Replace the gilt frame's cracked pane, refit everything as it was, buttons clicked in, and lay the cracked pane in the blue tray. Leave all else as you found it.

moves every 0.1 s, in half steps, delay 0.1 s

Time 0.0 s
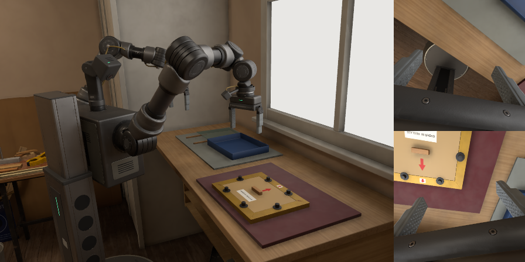C516 R539585532500600500431500572110e490514491 L472582635500600500569500428110e399506634

hold
R500496500 L500496500
R500484500e500486500 L500486500e500486500
R500470500e501470498 L500470500e500468500
R498456499e500456500 L497456501e500456500
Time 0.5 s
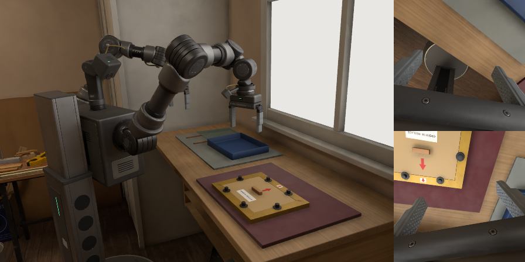C516 R539582532500600500431500572110e490513491 L473580635500600500569500428110e399505634

R498448499e497452503 L497446501e498454499
R500446500e496452505 L498446499e499454497
R499450502e499454504 L500452500e499456497
R499456502e499456502 L500456500e501456498
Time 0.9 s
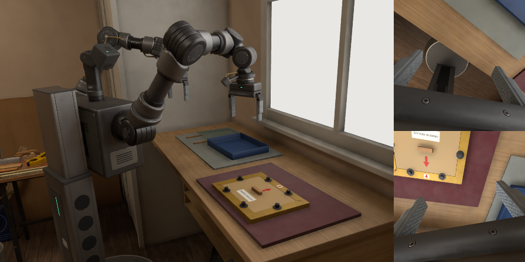C516 R539572532500600500431500572110e490503492 L472569635500600500569500428110e399495633

R500458500e500458500 L500458500e500458500
R500460500e501458498 L500460500e500458500
R498460499e501458498 L500460500e502458501
R498458499e500456500 L500456500e500458500
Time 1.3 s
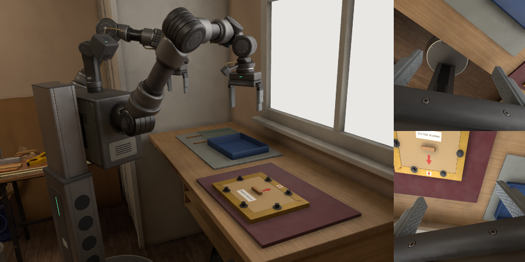C516 R539563532500600500431500572110e490494492 L472561635500600500569500428110e399486633

R500456500e500458500 L500456500e500458500
R500460500e503460499 L500460500e499458502
R499470502e507464494 L499472502e502460505
Re505480493 L500486500e502476505
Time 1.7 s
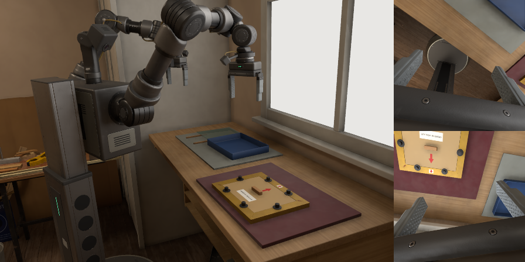C516 R539554532500600500431500572110e490485492 L472552635500600500569500428110e399478633

R500496500
hold
hold
hold
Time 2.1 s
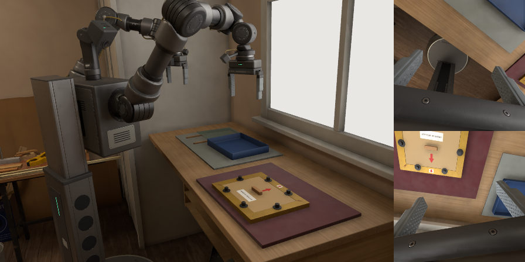C516 R539554532500600500431500572110e490483491 L473551635500600500569500428110e399475634

hold
B494500500
B481500500
B466500500
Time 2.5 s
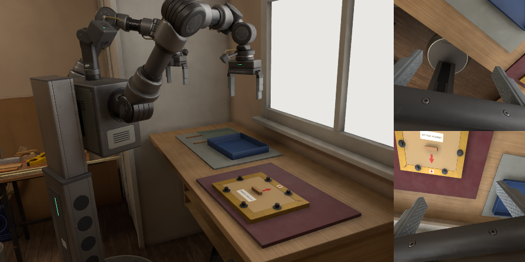C516 R539554532500600500431500572110e490483491 L472551634500600500569500428110e399475633

B454500500
B446500500
B444500500
L499500502 B446500501
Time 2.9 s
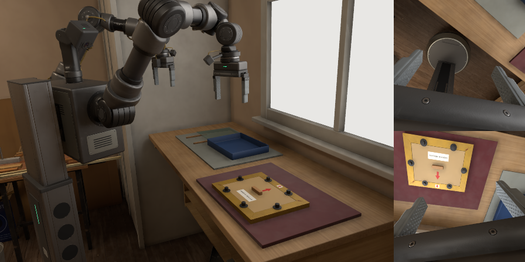C516 R522553516500600500431500572110e476483478 L456551619500600500569500428110e385475620

B454500501
B467500500
B481500500
B494500498
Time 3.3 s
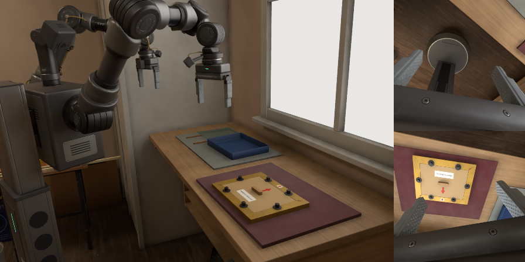C516 R509553503500600500431500572110e462483464 L442551606500600500569500428110e370474606

B500500492
B501500483
B500500473
R495498492 L496496492 B500500464
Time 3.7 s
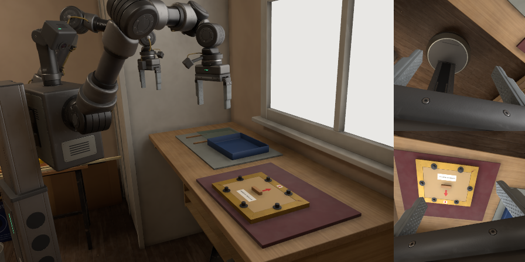C516 R509554499500600500433500575110e459483460 L445552604500600500567500425110e371475605

B500500456
L501500498 B500500448
R502500501 B500500442
B500500436
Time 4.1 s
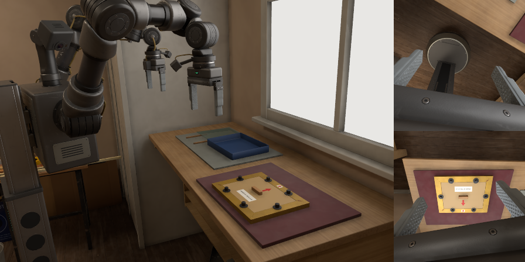C516 R503553480500600500443500582110e448483447 L452551592500600500557500418110e380475602

L499498497 B500500431
R497500497 B500500426
B500500423
B500500420
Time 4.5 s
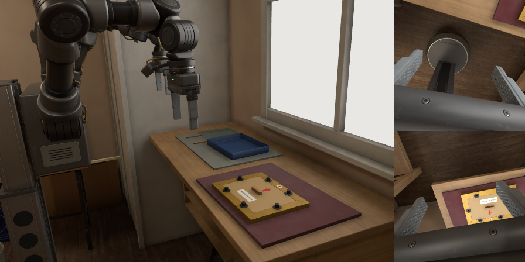C516 R486553446500600500464500593110e428483429 L464551566500600500536500407110e394475595

B500500419
B500500421
B500500422
B500500424
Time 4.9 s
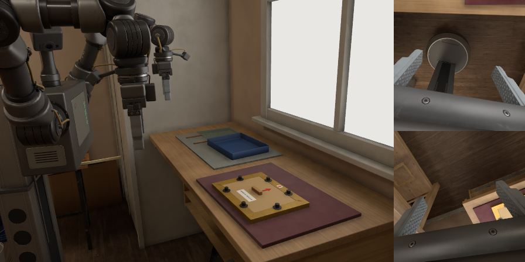C516 R460554416500600500488500599110e400483414 L468551538500600500512500401110e408475583

B500500428
B500500432
B500500438
B500500445
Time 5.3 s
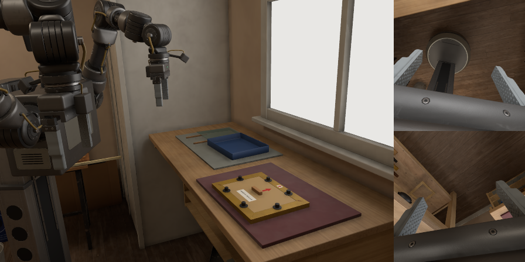C516 R432554396500600500510500600110e372483407 L467551514500600500490500400110e417475570

R501498503 B500500452
B500500460
L501500503 B500500468
B500500478
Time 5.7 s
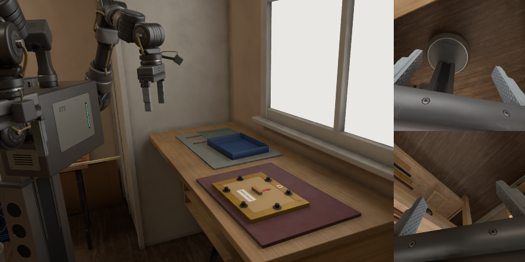C516 R412553387500600500524500597110e353483406 L463551498500600500476500403110e422475560

R504500501 L501500503 B500500487
L502500505 B502500496
R503498503 B509500505
B521500512
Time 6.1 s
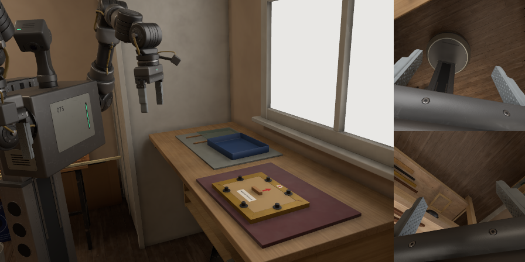C516 R408553385500600500527500596110e348483406 L462551495500600500473500404110e424475557

B535501519
B546501524
R513504498 B554501527
B560502530
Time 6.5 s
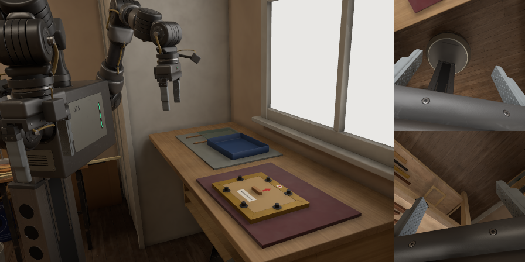C516 R433553384500600500521500598110e368483402 L480551498500600500479500402110e436474557

B561502532
B560502530
R499498502 B556502527
B548501524
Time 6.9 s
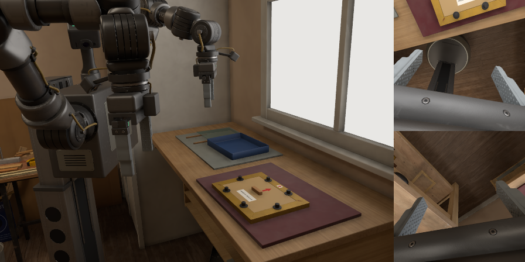C516 R469553386500600500512500599110e406483398 L506551503500600500488500401110e459474559

B537501518
R489498500 B526501513
B513500506
hold
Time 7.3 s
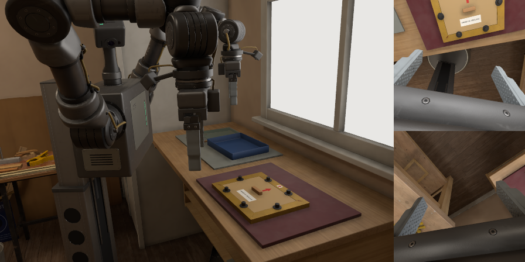C516 R496554390499600500506500600110e432483398 L526552508499600500494500400110e474475561

hold
hold
hold
hold
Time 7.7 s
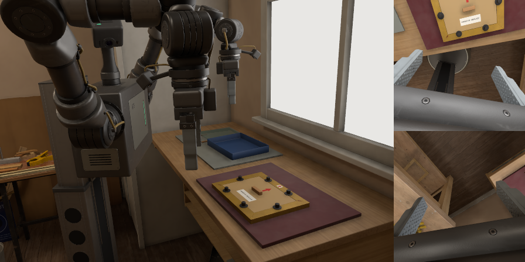C516 R495553389500600500506500600110e432483398 L525551508500600500494500400110e475474561

hold
hold
hold
hold
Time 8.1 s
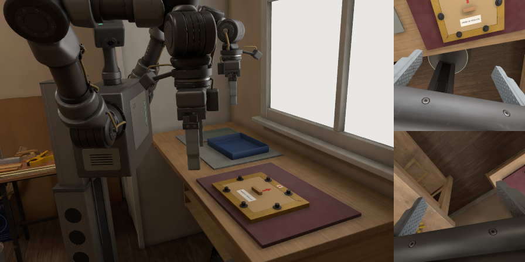C516 R496553390500600500506500600110e432483398 L525551508500600500494500400110e475475561

hold
hold
R498500499
R492502497503502499500
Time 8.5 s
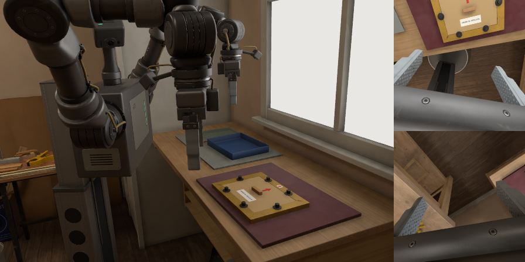C516 R496554390500600500506500600110e432483398 L525551508500600500494500400110e475474561

R488506493506502496500
R483510489510502495500
R477514487512504496500e465518479
R473518488515504495500e460522477
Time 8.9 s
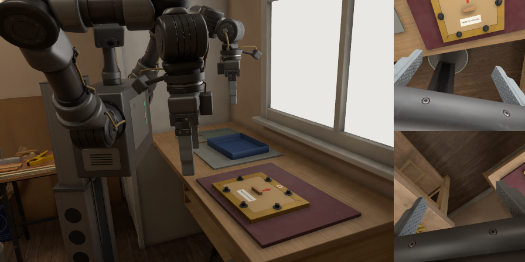C516 R493555388502600505508494600110e429485394 L525551508500600500494500400110e475474561

R470524489518504492500e452532469
R469530493521504490500e448544462
R470536495523504489500e447552457
R474542501527500491500e450560456
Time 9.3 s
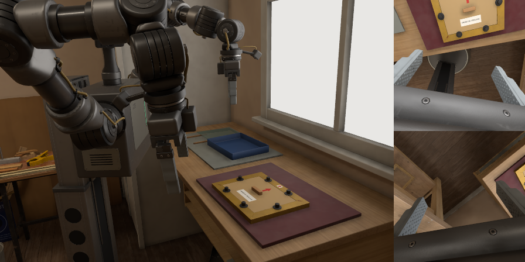C516 R487561386509598519510481598110e419492388 L525551509500600500494500400110e475475561

R477548511529498489500e454570456
R484554522532496488500e458582453
R491556531535492487500e464588453
R499558542535488485500
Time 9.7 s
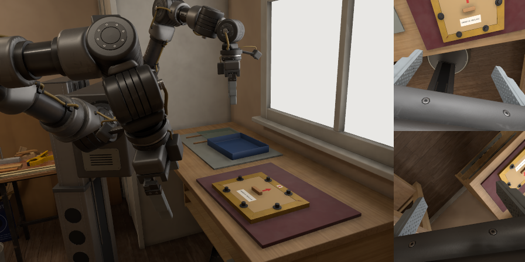C516 R482571389516590540506459591110e409507379 L525551508500600500494500400110e475475561

R510558553535484485500
R523558564534478483500e509610459
R536558575531472479500e529612462
R549558588528464476500e554614464
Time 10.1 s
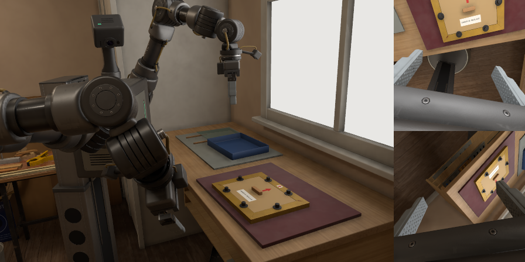C516 R485583400519575563488438577110e407528369 L525551508500600500494500400110e475474561

R559554600524460470500e574612474
R567552614521454467500e596604482
R570542622515452465500e613588494
R566534627509452465500e622568504
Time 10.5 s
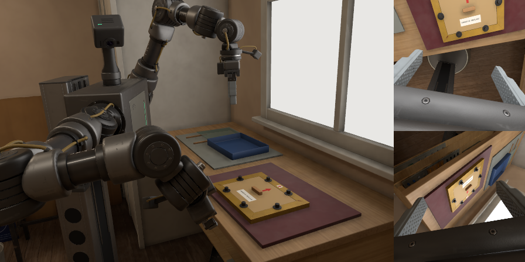C516 R498595422510560580453432557110e422551363 L525551508500600500494500400110e475475561

R563524632505450463500e632546517
R554514633501448462500e635520528
R542510628499450463500e629508537
R532506622494452464500e625492544
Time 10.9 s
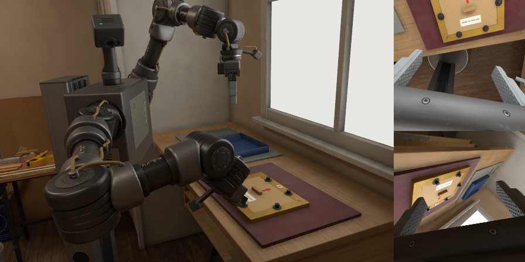C516 R510600449495556583420448530110e449562366 L525551508500600500494500400110e475474561

R523504613492454465500e616474549
R516502602489456466500e609462553
R509504591488456468500e598452559
R505506579488460470500e583446558
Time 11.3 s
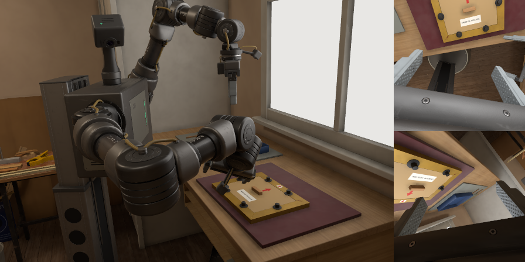C516 R514601472483564575404471503110e474557377 L525551508500600500494500400110e475474561

R504506565485464471500e571442556
R502506554486468474500e557442553
R499506542485470477500e549444552
R499506532486474480500e538448548
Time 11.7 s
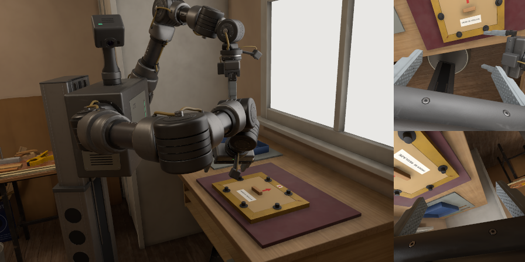C516 R515602486478575563403489479110e490546389 L525551509500600500494500400110e475474561

R500506523487480483500e529456543
R500506517490484486500e521464535
R502504511493486489500e515470529
R502502507494490493500
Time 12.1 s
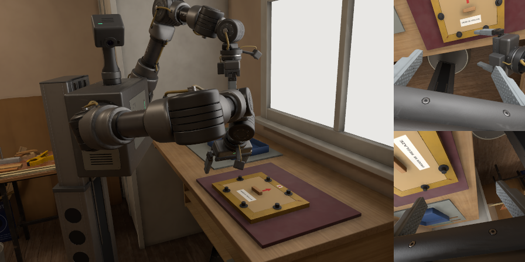C516 R515603490479581554406498466110e497536398 L525551509500600500494500400110e475474561

hold
R499500502
hold
hold
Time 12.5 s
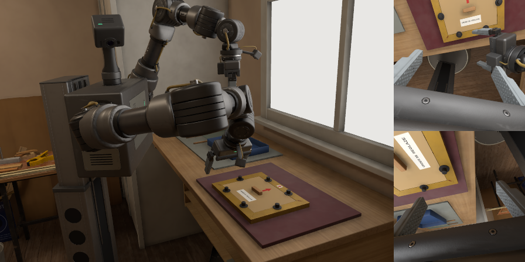C516 R515604491479584551407500462110e498533401 L525551509500600500494500400110e475474561

hold
R500500500501500498460 L499500502500498500460
R500500500501500498460 L501504503500488500460
R500500500500500500460 L501512504500474500460
R500500500500500500460 L500524511500446500460
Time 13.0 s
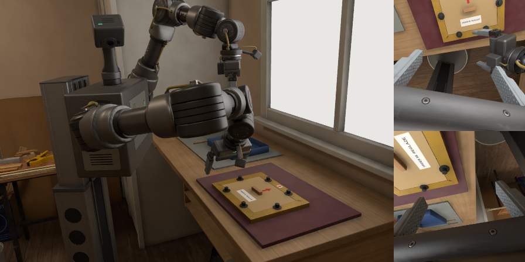C516 R515604491480584551407500462102e498534401 L525551509500600500497500400107e475475562

R500500500500500500460 L503536516500422500460
R501498503500500500460 L506542519500406500460e551522529
R501498503500500500468 L503544520500400500462e557526531
L503542520500400500500
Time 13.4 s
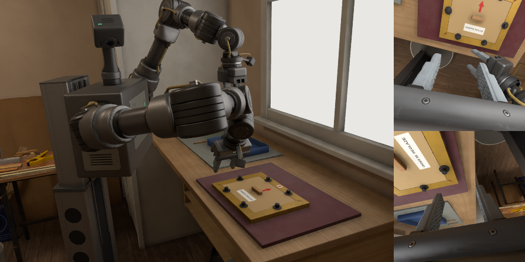C516 R515604491479583551407500462044e498534401 L526558511500600500546500411049e482477566

L503542520500400500500
R498500499 L503544520500400500500
L503544520500400500500
L503544520500398500500
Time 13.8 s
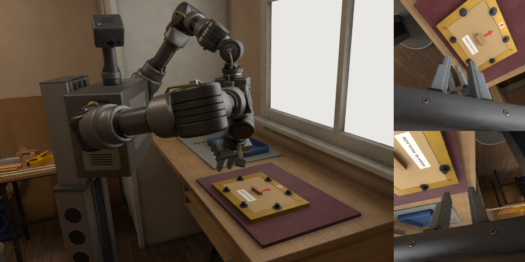C516 R515604491480583551407500462027e498534401 L527567516500600500593500464026e492483572

L504542518500398500500
L502544518500400500500
L501544520500400500500
L503544520500400500500e531534520
